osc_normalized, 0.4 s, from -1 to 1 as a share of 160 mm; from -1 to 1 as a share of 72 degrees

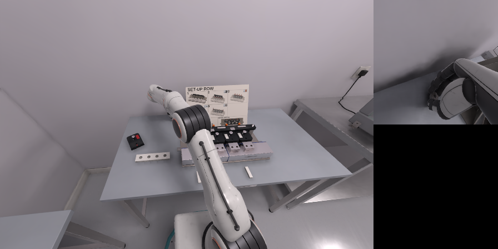R 783 152 845, 0 0 -100, 55 -84 1, 13, tips 22 48 176, 35 80 178, 8 86 177, -14 57 88, -30 56 79. Base. Head -6 42. Camera 26 149 1457, 74 -8 -67, -10 -99 0

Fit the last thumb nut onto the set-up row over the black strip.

[0.002, 0.083, 0.189, -0.079, 0.002, -0.001, 1.00, 0.000, 0.000, 0.000, -0.001, 0.002, 0.008, 0.000, 0.000, 0.000, 0.001, 0.007, -0.023, -0.005, 0.006, -0.015, 0.000, 0.000, 0.000, 0.000, 0.000]
